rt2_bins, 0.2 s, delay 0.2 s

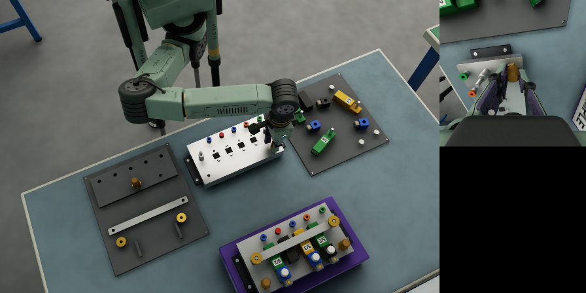R 639 105 67, 0 0 -100, 99 -13 0, 21. Base. Camera 1079 -246 1149, -41 17 -90, 41 91 -2

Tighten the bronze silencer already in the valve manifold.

0 128 128 128 128 128 131 187 128 128 128
